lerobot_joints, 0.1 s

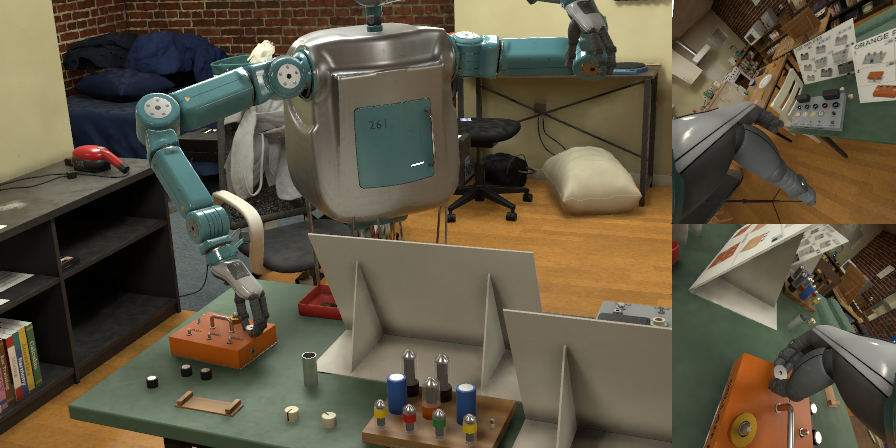R joints 16 83 -52 96 76 -15 1, 385 -470 61, -1 -1 -100, 97 26 -1, 18, tips 15 31 124, 24 64 125, 6 64 125. L joints 82 58 -29 119 76 -115 45, 415 315 492, 0 0 -100, -100 0 0, 96, tips 15 12 123, 21 -106 124, 4 -106 125. Torso joints 388. Base. Camera 1996 -953 807, -88 37 -31, 41 91 -6
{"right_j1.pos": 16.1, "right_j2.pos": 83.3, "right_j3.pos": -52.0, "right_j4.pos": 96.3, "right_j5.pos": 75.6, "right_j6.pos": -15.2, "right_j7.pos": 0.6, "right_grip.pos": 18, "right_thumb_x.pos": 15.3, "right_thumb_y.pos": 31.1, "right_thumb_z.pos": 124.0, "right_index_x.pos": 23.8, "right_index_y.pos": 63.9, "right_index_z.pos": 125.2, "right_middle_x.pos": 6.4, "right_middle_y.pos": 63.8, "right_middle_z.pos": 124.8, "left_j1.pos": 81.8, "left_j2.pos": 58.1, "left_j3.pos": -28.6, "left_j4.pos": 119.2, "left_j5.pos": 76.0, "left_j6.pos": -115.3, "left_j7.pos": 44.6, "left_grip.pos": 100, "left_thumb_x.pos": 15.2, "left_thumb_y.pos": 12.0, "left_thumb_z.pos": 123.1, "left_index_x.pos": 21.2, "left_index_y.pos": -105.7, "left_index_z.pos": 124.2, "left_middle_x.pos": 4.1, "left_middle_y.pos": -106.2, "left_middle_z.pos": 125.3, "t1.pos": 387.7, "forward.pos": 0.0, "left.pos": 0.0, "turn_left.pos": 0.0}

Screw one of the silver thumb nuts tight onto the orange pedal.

{"right_j1.pos": 10.9, "right_j2.pos": 83.3, "right_j3.pos": -47.3, "right_j4.pos": 99.8, "right_j5.pos": 47.9, "right_j6.pos": -17.9, "right_j7.pos": 34.9, "right_grip.pos": 2, "right_thumb_x.pos": 17.3, "right_thumb_y.pos": 38.4, "right_thumb_z.pos": 122.1, "right_index_x.pos": 22.8, "right_index_y.pos": 59.3, "right_index_z.pos": 124.0, "right_middle_x.pos": 6.4, "right_middle_y.pos": 61.2, "right_middle_z.pos": 123.7, "left_j1.pos": 81.8, "left_j2.pos": 58.1, "left_j3.pos": -28.5, "left_j4.pos": 119.2, "left_j5.pos": 76.0, "left_j6.pos": -115.3, "left_j7.pos": 44.6, "left_grip.pos": 100, "left_thumb_x.pos": 15.2, "left_thumb_y.pos": 12.0, "left_thumb_z.pos": 123.1, "left_index_x.pos": 21.2, "left_index_y.pos": -105.7, "left_index_z.pos": 124.2, "left_middle_x.pos": 4.1, "left_middle_y.pos": -106.2, "left_middle_z.pos": 125.3, "t1.pos": 387.7, "forward.pos": 0.1, "left.pos": 0.0, "turn_left.pos": 0.0}
